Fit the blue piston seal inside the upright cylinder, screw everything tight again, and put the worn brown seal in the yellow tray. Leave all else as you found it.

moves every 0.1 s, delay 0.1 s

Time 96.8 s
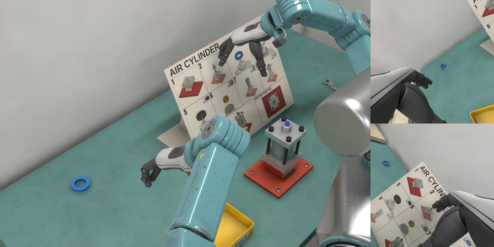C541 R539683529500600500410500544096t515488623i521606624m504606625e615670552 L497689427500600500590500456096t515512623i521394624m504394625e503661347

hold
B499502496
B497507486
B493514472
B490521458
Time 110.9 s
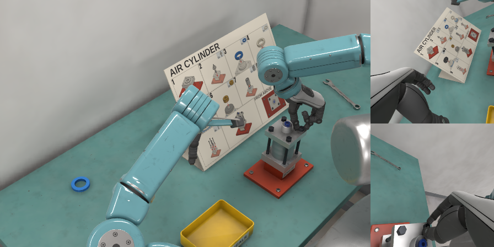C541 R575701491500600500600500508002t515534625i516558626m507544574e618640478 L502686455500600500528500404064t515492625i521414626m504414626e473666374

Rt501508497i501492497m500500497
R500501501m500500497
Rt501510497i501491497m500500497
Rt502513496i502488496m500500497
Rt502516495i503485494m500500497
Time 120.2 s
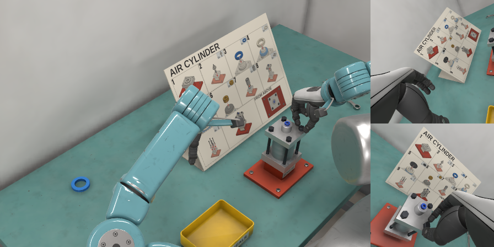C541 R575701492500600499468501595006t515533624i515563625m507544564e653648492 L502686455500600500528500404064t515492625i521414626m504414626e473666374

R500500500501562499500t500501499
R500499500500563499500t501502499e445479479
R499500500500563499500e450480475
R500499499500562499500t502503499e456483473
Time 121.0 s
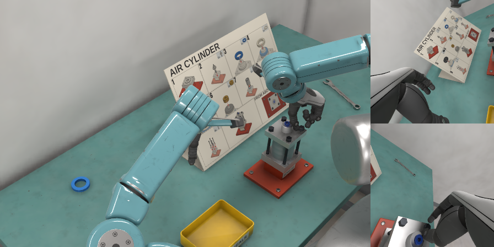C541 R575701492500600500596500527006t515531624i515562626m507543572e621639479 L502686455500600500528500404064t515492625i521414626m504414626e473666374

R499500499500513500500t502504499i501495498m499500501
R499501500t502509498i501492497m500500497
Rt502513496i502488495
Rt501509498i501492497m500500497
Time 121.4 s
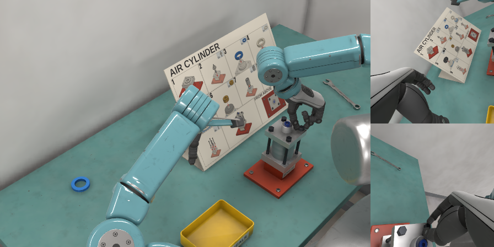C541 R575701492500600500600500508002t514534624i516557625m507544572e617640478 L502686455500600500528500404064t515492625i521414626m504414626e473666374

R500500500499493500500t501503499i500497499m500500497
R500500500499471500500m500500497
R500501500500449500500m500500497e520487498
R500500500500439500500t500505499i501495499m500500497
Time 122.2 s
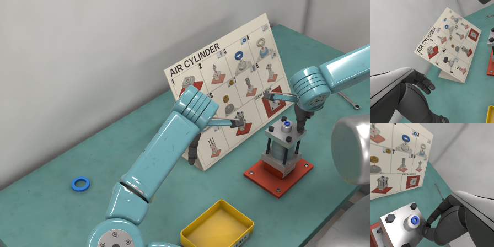C541 R575701492500600500521500598002t516534624i517557625m507544565e639636482 L502686455500600500528500404064t515492625i521414626m504414626e473666374

R501501500499438500500t500513496i501489496m500501498
R501501501500439500500t500511496i502487495
R501501500500440500500
R502501500499443500500t499511496
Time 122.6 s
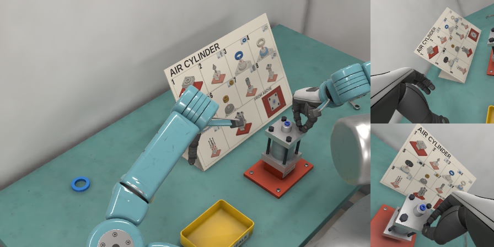C541 R575701491501600501437500578001t516535624i517558625m507545563e661649491 L502686455500600500528500404064t515492625i521414626m504414626e473666374

R502501501499445500500e534534508
R501501501499447500500
R501501501499448500500e506535512
R501501502498447500500e492545517
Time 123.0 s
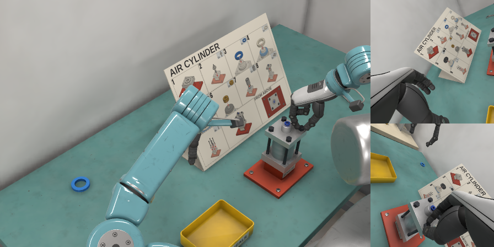C541 R575701491501600502401500511001t515536623i517558625m507545563e670663495 L502686455500600500528500404064t515492625i521414626m504414626e473666374

R501502502498445500500
R501502502498442500500
R501501501499440499500
R501501501499443499500
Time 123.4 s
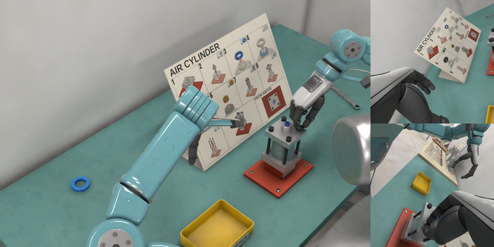C541 R575701491500600502425501434001t515536623i517559625m507545563e658674501 L502686455500600500528500404064t515492625i521414626m504414626e473666374

R501502501499453499500
R501501501499467499500t500505499i500492498e470497501
R501501501499481499500t500501500i500499500
R501501501499502499500t500499500i500501500
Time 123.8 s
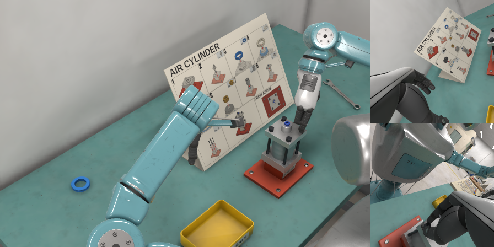C541 R575701491499600501467500406002t514536623i516560626m507545563e645675501 L502686455500600500528500404064t515492625i521414626m504414626e473666374

R500501501499531499500t501498500i501501500
R501501501500553499500t500498500i500501500e548494495
R501500500499561500500t500498500i500501500
R500500500499561500500i500501499
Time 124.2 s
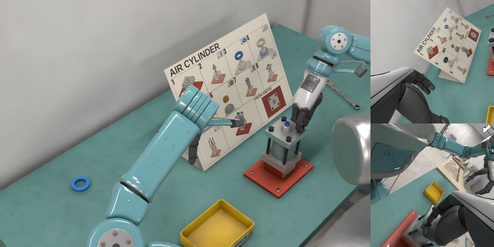C541 R575701492500600502418501442006t514533623i517563626m507545563e660673500 L502686455500600500528500404064t515492625i521414626m504414626e473666374

R499500501499558501500e534480487
R500500500499556501500
R500500500499554501500
R499502501499553500500i499501500
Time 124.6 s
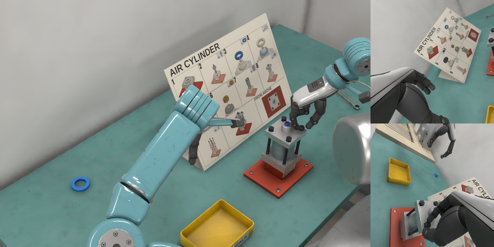C541 R575701491500600500402500519006t514533623i517561625m507545563e670664495 L502686455500600500528500404064t515492625i521414626m504414626e473666374

R499502502500554500500e482472494
R500501501500557500500
R500499500500560500500i500501500m500500501
R499499500500562500500e447465490
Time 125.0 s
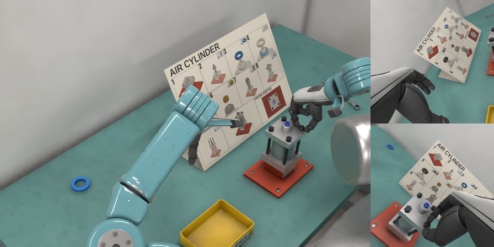C541 R575701492500600499437501578006t514533623i516563625m507545563e664656494 L502686455500600500528500404064t515492625i521414626m504414626e473667374

R499500500501562499500t500499500m500499503e443464484
R500499500501562499500m500499503
R500500500500563499500e446479480
R500501500500563499500t501500500e450481476
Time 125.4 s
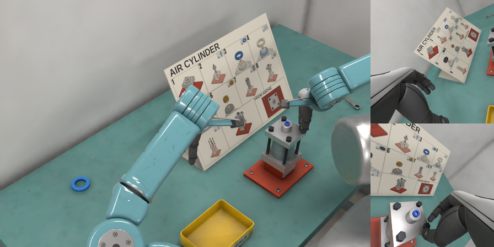C541 R575701492499600499532501595008t514531624i517564625m507544566e637641486 L502686455500600500528500404064t515492625i521414626m504414626e473666374

R500499499500562499500e454483473
R500499499500562499500t502498501i499502500m500500503
R499500500500557500500t501498501i499497501m500500508e469505491
R499501500500548500500i499497500
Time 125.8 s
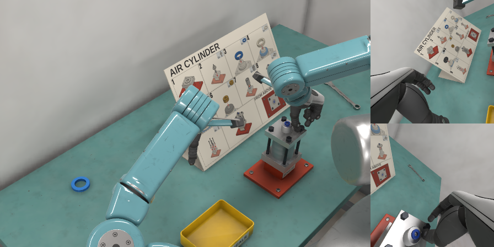C541 R575701492500600500594500535009t515530624i516564625m507543570e621639478 L502686455500600500528500404064t515492625i521414626m504414626e473666374

R500500500500532500500i500495500
R499500500500514499500t501501500i500497499
R499501501t502506499i501494498m500500499
Rt502511497i501490496m500500497
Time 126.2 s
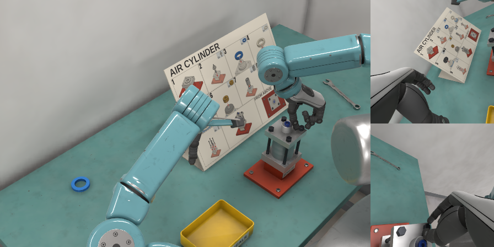C541 R575701491500600500600500507005t514532624i516559625m507544574e618640478 L502686455500600500528500404064t515492625i521414626m504414626e473666374

Rt502512496i502488496
R500501500500494500500t502509497i502491497m500500497e501496497
R500501500500473501500t502509497m500500497
R500500500500452501500t502510497m500500497
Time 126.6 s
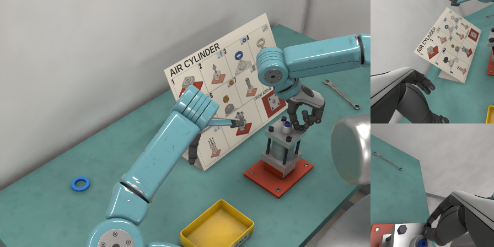C541 R575701492500600500597500523002t515534623i517557624m507544570e619639477 L502686455500600500528500404064t515492625i521414626m504414626e473666374

R501500501500442500500i501490497m500500497
R500501501500440500500t501511497m500500497e535491505
R500500500500439500500m500500497
R501500500500439500500t501512496m500500497
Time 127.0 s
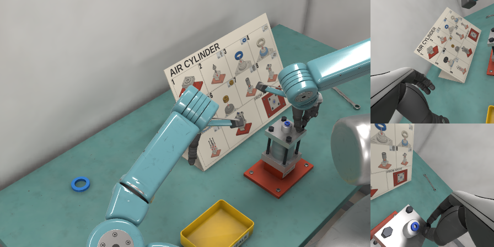C541 R575701492500600500546500589002t515534624i516557624m507544566e633635480 L502686455500600500528500404064t515492625i521414626m504414626e473666374

R501501500500440500500
R501501500500440500500i502490496m500501497e555527524
R501501500499440500500
R502501500499441500500
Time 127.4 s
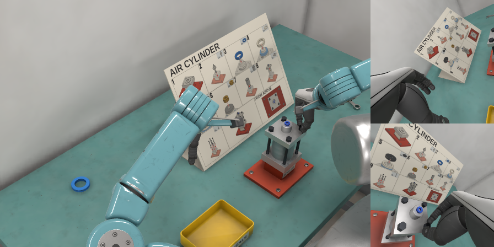C541 R574701491500600500461500592002t516535623i516557625m507545563e654645489 L502686455500600500528500404064t515492625i521414626m504414626e473666374

R502501500499442500500e547535510
R501501501499444500500
R501501501499447500500t500509497i502488495
R501501501499449501500e511533510
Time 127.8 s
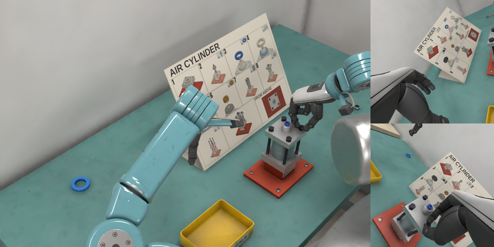C541 R575701491501600501410501543002t516535623i516558625m507545563e667655492 L502686455500600500528500404064t515492625i521414626m504414626e473666374

R501501501499448500500e497542516 Le499500500
R501501501499446500500e483540517
R501502502499443499500
R501501501499441499500
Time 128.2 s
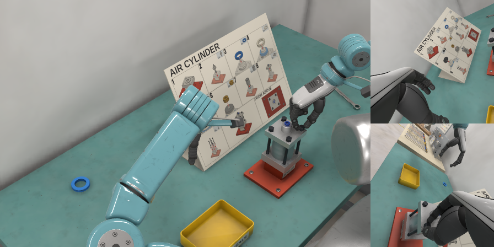C541 R575701491500600502409501459001t515536623i517558624m507545562e664672499 L502686455500600500528500404064t515492625i521414626m504414626e473666374

R501501501498444499500
R501501501498454499500
R501501501499467499500t500505499i500493498
R501501501499481499500t500501500i500499500
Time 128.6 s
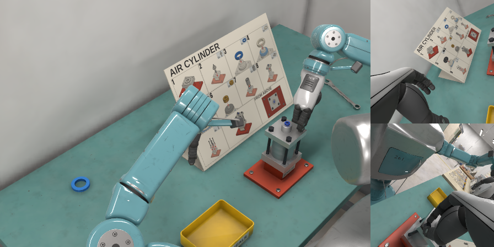C541 R575701491499600501450500413001t515536623i517558624m507545562e651676501 L502686455500600500528500404064t515492625i521414626m504414626e473666374

R501499501499500499500t500499500i500501500e498496500
R500496501499525499500t501499500i501501500e522493498
R500491500500543499500e536492496
R500487499500550500500e539488493
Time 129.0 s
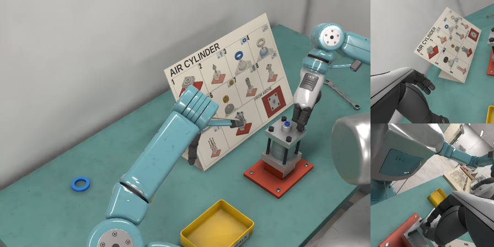C541 R575700492500600501439501421004t515535623i517561625m507545562e650675501 L502686455500600500528500404064t515492625i521414626m504414626e473666374

R497487497499551501500t500499500m500500501e533484491
R493488493499551501500t500497500i499502500m500499505e525480490
R491491490500551501500t500496501i498503500m500498507
R489496489500551500500m499498508
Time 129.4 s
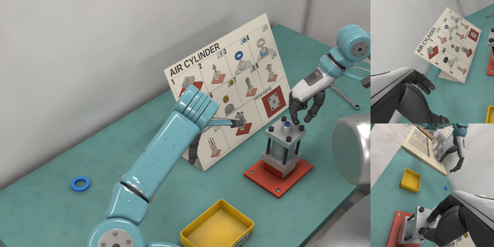C541 R573695490501600501402501482005t515533623i517562625m507544566e664668498 L502686455500600500528500404064t515492625i521414626m504414626e473666374

R489499489499551501500t500498501m499500505
R489500488499551501500i500501501m500501504e480467491
R489500489500551501500t500499500m500500502e468463489
R488500489500551500500m500500502e457462486
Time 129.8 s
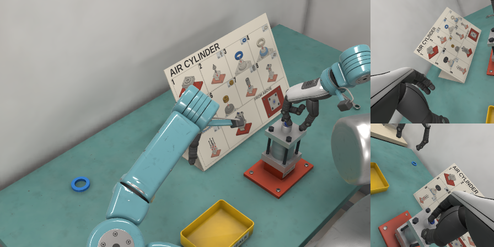C541 R569695485501600500415501552009t515530624i515564625m506544572e661657495 L502686455500600500528500404064t515492625i521414626m504414626e473666374

R490501491500551500500
R494505495500551500500
R498508498501551500500
R500511499501551500500e454486482
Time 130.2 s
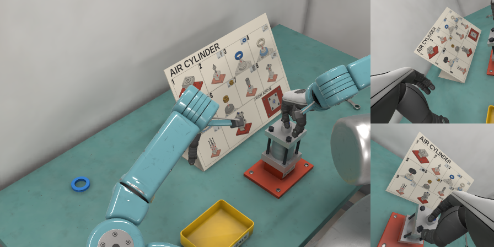C541 R566696482501600500481500598010t515529624i516564626m506543574e637642487 L502686455500600500528500404064t515492625i521414626m504414626e473666374

R499512499500551500500e457491482
R499510500500550500500e460497484
R500509500500550500500t500504500i500494500e464498483
R500506500501550500500e468494478
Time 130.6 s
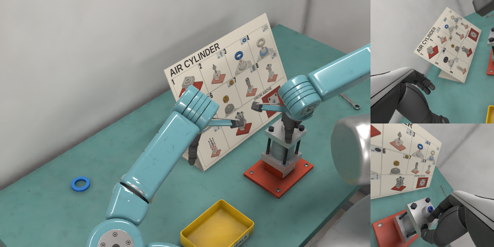C541 R565701482500600499552501586008t515530624i516563626m506543574e621639479 L502686455500600500528500404064t515492625i521414626m504414626e473666374

R500503500501541500500t500504500e476495482
R499501500500522500500t501500500i500497499
Rt501504499i501494498m500500499
Rt501510497i502489496m500500497
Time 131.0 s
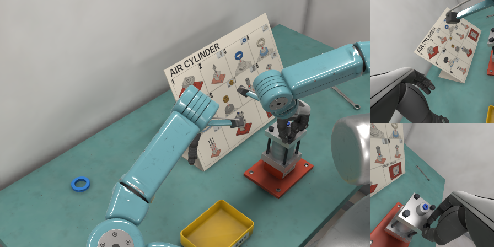C541 R565701482500600500580500560003t515532624i516558625m506543574e614638474 L502686455500600500528500404064t515492625i521414626m504414626e473666374

Rt501513496i502487495
Rm500500497
Rt502513496i502487495m500500497
R500500500500489500500t502516495i503485494m500500497
R500500500500466500500i503484494m500500497
